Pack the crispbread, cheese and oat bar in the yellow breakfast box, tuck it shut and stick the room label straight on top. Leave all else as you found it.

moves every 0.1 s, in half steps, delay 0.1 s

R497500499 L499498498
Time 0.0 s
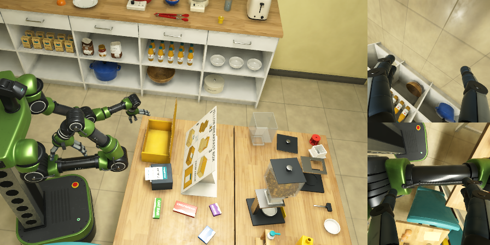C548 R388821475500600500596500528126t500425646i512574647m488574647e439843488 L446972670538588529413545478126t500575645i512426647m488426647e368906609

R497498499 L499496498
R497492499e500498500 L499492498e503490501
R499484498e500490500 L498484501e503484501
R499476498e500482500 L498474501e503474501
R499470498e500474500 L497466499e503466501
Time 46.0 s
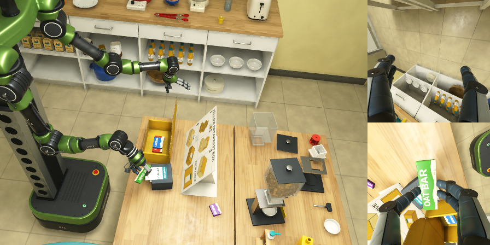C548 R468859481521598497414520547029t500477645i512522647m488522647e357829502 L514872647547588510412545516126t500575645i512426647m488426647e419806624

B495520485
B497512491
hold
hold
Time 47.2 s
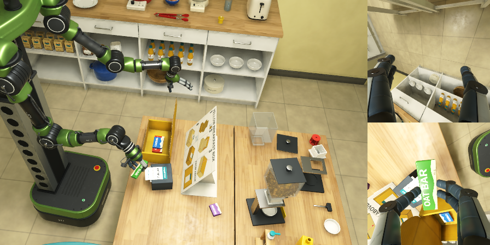C548 R467860490517598497413517546029t500477645i512522647m488522647e359828509 L517872647547588508413545519126t500575645i512426647m488426647e420806628

R547512640500472513500
R548512651500472513500
R547512654500472513500
R547512656500472513500
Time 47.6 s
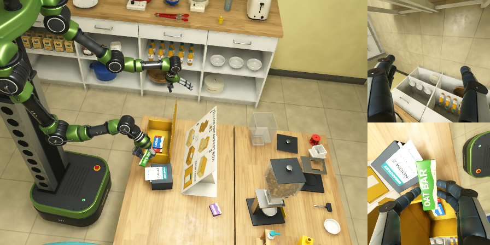C548 R475863513510600499406509532029t500477645i512522647m488522647e369825514 L517872647547588508413545519126t500575645i512426647m488426647e420806628

R546512655500472513500
R542512648501474511500
R537510634500476509500
R528508608501482506500
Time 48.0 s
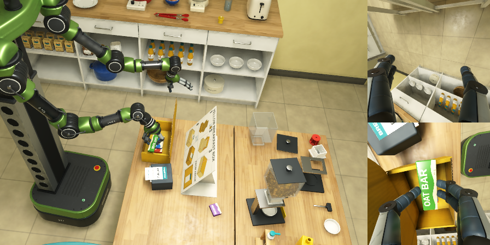C548 R483865538502600499402502517029t500477645i512522647m488522647e381819522 L517872647547588508413545519126t500575645i512426647m488426647e420806628

R519504578502486504500
R508502545
R502500521i500487496m500488497
hold
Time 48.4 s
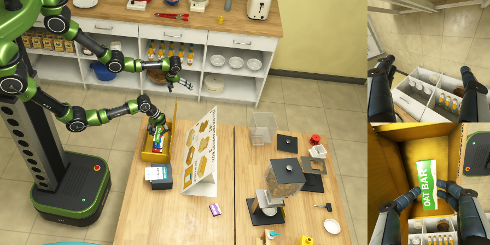C548 R486866551500600500400500510029t500477645i512522647m488522647e386816526 L517872647547588508413545519126t500575645i512426647m488426647e420806628

hold
hold
R499514498
R499530498
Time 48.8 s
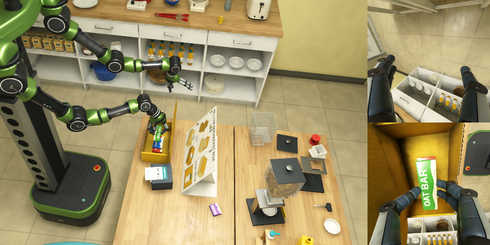C548 R486867551500600500400500509029t500476645i512522647m488522647e386816526 L517872647547588508413545519126t500575645i512426647m488426647e420806628

R501554497500498500500
R501570497
R499574498
R498566496
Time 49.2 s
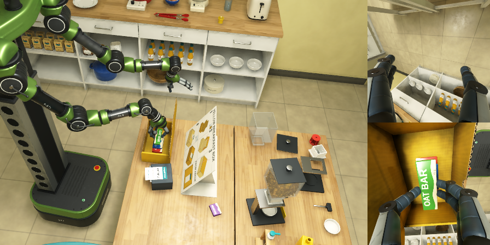C548 R487877551499600500400499509029t500476645i512522647m488522647e387815526 L517872647547588508413545519126t500575645i512426647m488426647e420806628

R496550497
R497534499
R497518499
hold
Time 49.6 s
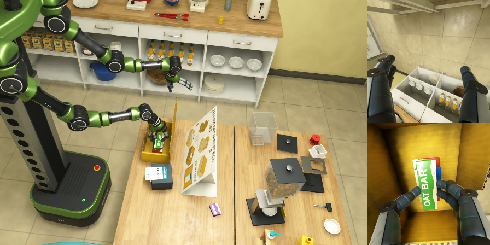C548 R487884551500600500400500509029t500476645i512522647m488522647e387815526 L517872647547588508413545519126t500575645i512426647m488426647e420806628

hold
hold
Rt500510497i500490497m500491497 L497490490497500499500t500496500i500504500m500504500
R497494499t500504499i500497499m500497499 L496482480495500496500t500488500i500512500m500512500
R497478499t500499500i500501500m500501500 L495468464491502491500t500488500i500512500m500512500
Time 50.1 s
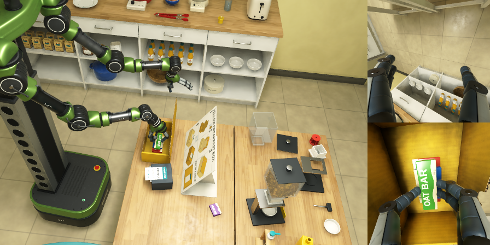C548 R487885551500600500400500509029t500476645i512522647m488522647e387815526 L517871647547588508413545519126t500572646i512429647m488429647e419806627

R496460497t500498500i500502500m500502500 L492458450487502489500t500489500i500511500m500511500
R496440497t500497500i500503500m500503500 L489444436481504485500t500489500i500511500m500511500
R496428497t500497500i500503500m500503500 L487434423479506482500t500489500i500511500m500511500
R487432489510510497500i500504500m500504500 L486426417477508478500t500489500i500511500m500511500
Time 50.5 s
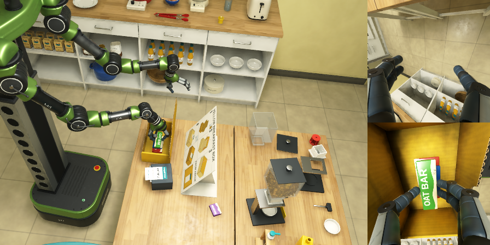C548 R487878551500600500400500509035t500473645i512525647m488525647e386816526 L516864638553585500416552516095t500557646i512445647m488445647e414811625

R476444476522520495500i500502500 L484422414476508476500t500489500i500511500m500511500
R467464459539538497500m500501500 L481420413473510476500t500489500i500511500m500511500
R463480447552552500500 L479420409473510476500t500489500i500511500m500511500
R469488442560564507500 L477420410475512475500t500496500i500503500m500503500
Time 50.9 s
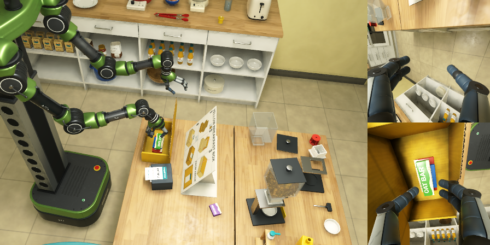C548 R483870548503599514402500522039t500472645i512528647m488528647e379820521 L514852624563576487425565512068t500543646i512458647m488458647e406817623

R476488442561568513500 L477420410476512476500t500485497i500511498m500511498
R486484444560570520500 L477420413476512476500t500496499i500503499m500503499
R493482447561570525500 L477422413477512478500t500485497i500513498m500513498
R496480450561570529500 L474422412477514478500t500504501i500498501m500498501
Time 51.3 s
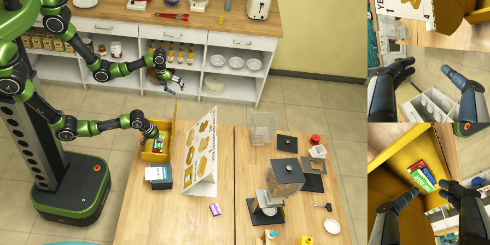C548 R480867539507589545418480554039t500472645i512528647m488528647e375823514 L511838609572564473435576507050t500533644i512466646m488466646e401820620

R499480451559568530500 L473424410477516483500i500497501m500497501
R502478449556568534500 L474426408478516484500
R504480448555568536500 L475432405479516486500
R504480448555568539500 L474440400481518490500
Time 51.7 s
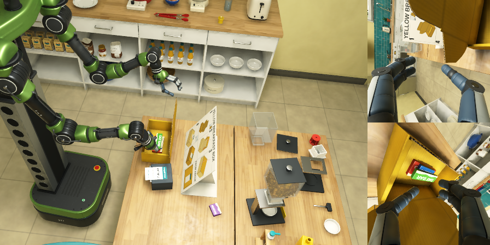C548 R480864532516572568450447568039t500471645i512528647m488528647e376822508 L507826594575553460443582502054t500536645i512465647m488465647e398821618

R505482450556566541500 L477446397484520491500
R507482449556566541500 L479456391486520494500
R507482449555564543500 L481464388487520498500
R507482449554564546500 L487474385490520503500
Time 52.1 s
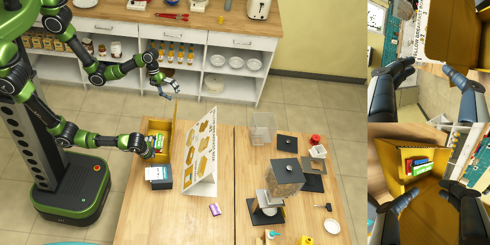C548 R482861524530553579490419558039t500471645i512528647m488528647e378821503 L504818577572545448447585500054t500536645i512465647m488465647e398821614

R507484449554562546500 L493480388493520504500
R510484450553562549500 L499486399496518505500
R511484449554562551500 L502490413497516504500
R512482451554560551500 L503492433497512504500
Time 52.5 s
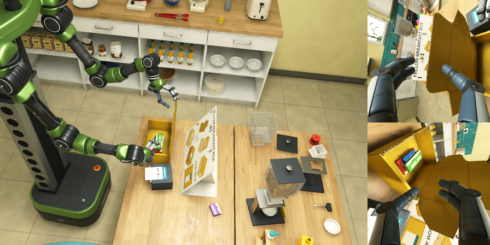C548 R484858515547539579530409527039t500471645i512528647m488528647e380820498 L503815558565545439446584503054t500536645i512465647m488465647e403818608

R511484451553558553500 L503494451499508503500
R512482451553556553500 L501496472
R514482450552556556500 L500498487
R515482451553554558500
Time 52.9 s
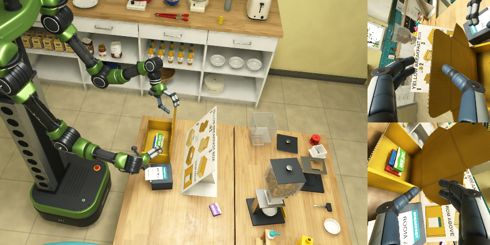C548 R487855507562532571559421485039t500471645i512528647m488528647e381818494 L504814550562545436444583505054t500536645i512465647m488465647e406816606

R517482450554552560500
R518480452554550560500
R520478453555550561500
R520478456551546559500
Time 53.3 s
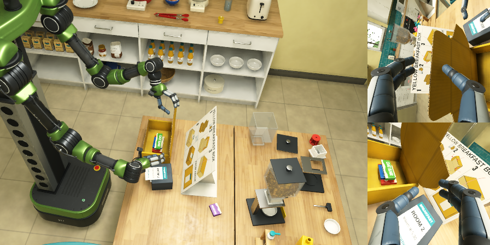C548 R490852498571535561570454445039t500471645i512528647m488528647e385815489 L504814550562545436444583505054t500536645i512465647m488465647e406816606

R520480460548540556500
R514484467538532546500
R508488477529522534500
R505492488517514520500
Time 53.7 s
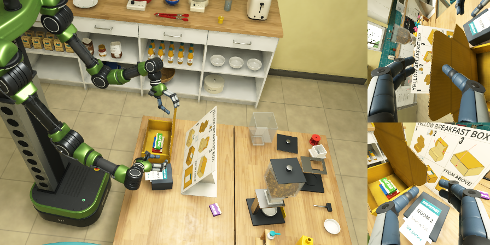C548 R494850492572542555563492423039t500471645i512528647m488528647e388812485 L504814550562545436444583505054t500536645i512465647m488465647e406816606

hold
hold
hold
hold
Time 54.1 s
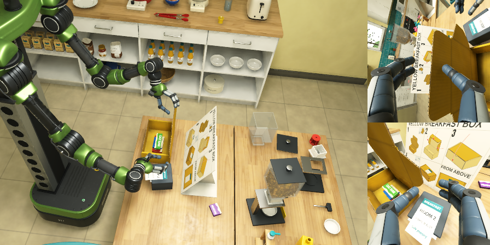C548 R494849490572543554560500420039t500471645i512528647m488528647e388812485 L504814550562545436444583505054t500536645i512465647m488465647e406816606

R496498502
hold
L496496502
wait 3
L506514503
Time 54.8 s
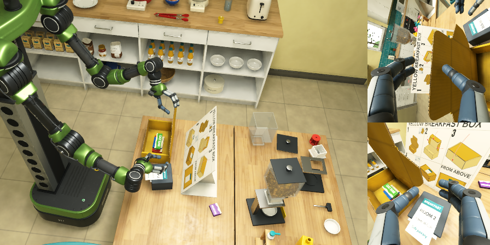C548 R494849490572543554560500420039t500471645i512528647m488528647e388812485 L504814550562545436445583505054t500536645i512465647m488465647e406816606

L514532504
L518554504
L515568503498500496500
L505572502498500488500
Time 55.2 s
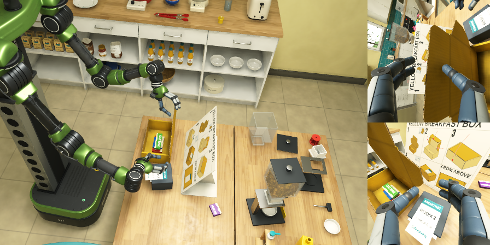C548 R494849490572543554560500420039t500471645i512528647m488528647e388812485 L506821550562545436445583505054t500536645i512465647m488465647e405816606

L495566503498500474500
L477550503496500454500
L464534505495500439500
L454526506492500430500
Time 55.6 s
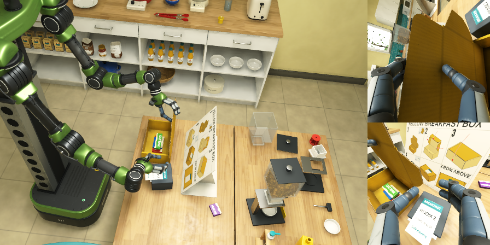C548 R494849491572543554560500420039t500471645i512528647m488528647e388812485 L505830550570530435463593503055t500536645i512463647m488465647e393823609

L452524507493498427500
L451528506492498425500i500503500
L455532505494500424500i500505500
L458536506493500427500t500497500i500503500m500503500
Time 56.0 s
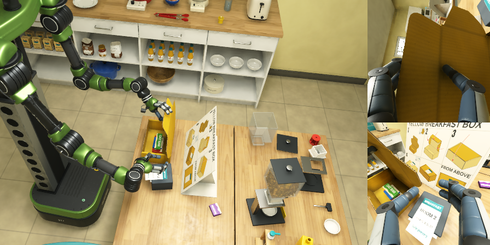C548 R494849491572543554560500420039t500471645i512528647m488528647e388812485 L497833551575497434504600499058t500536645i512460647m488462647e373829614

L460540505493498431500t500494499i500506499m500506499
L461546507495498444500t500490498i500510499m500510499
L462550509496498459500t500503500i500506500m500502500
L466552509499498480500i500505501
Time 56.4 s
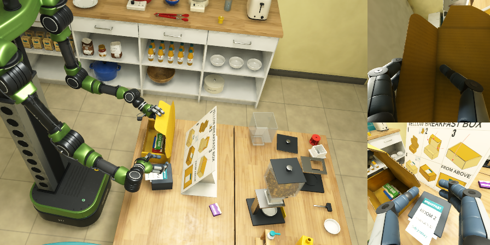C548 R494849491572543554560500420039t500471645i512528647m488528647e388812485 L491838551569470434536593496048t500529644i512462646m488466646e364830617

L472550506499498498500m500498501
L476550506501498515500i500505500
L481548503501500527500i500507499
L486548503503500539500i500508499
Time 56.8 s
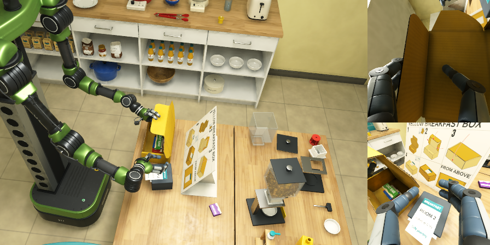C548 R494849490572543554560500420039t500471645i512528647m488528647e388812485 L487846552571473435533594497058t500536645i512459647m488464647e361830618

L488548502504500546500i500510499
L480536504505500552500i500510499
L464520505505500552500i500509499m500504499
L443500508505500543500i500508499m500506499
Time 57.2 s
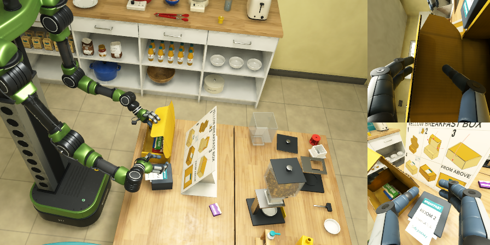C548 R494849491572543554560500420039t500471645i512528647m488528647e388812485 L484852552575493434508600499057t500536645i512465647m488460647e360830618

L425484512503500535500m500507499
L422468523498498526500i500504499m500508499
L431456541491496521500
L463440572479490516500i500501500
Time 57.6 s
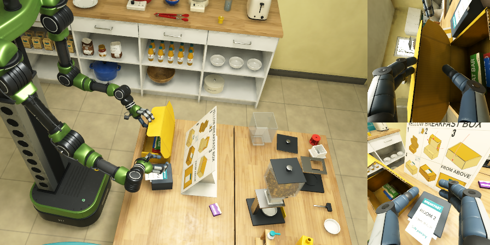C548 R494849490572543554560500420039t500471645i512528647m488528647e388812485 L473848555576506435491600498052t500536645i512469646m488465646e350830622

L499428600466486518500i500498501
L536430619454482524500i500495501m500501500
L563446627449482536500m500498500
L584472625446486551500i500497500m500497501
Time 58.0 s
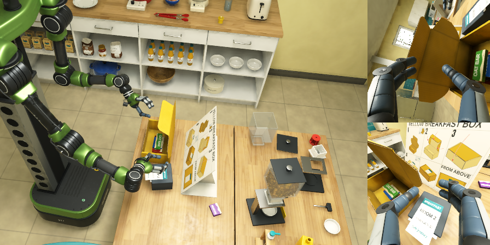C548 R494849491572543554560500420039t500471645i512528647m488528647e388812485 L476838573581503441479595475052t500536645i512466647m488467646e349830620

L597496619445492563500
L597516607446498574500
L593526595449502579500
R501498506499498498500 L584532582453504582500
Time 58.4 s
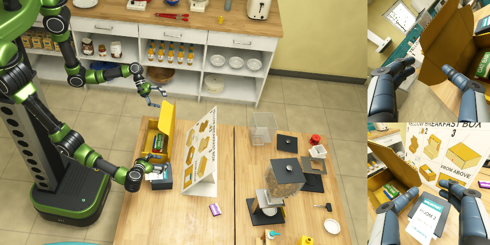C548 R494849490572543554560500420039t500471645i512528647m488528647e388812485 L492840591579517441447568449054t500536645i512465647m488465647e372829621

R505498509499494498500 L576536571455504582500
R509498513500492496500 L563534559461504580500
R510498515500492496500 L552532552465502575500
R510498515500492496500 L538524538474500561500
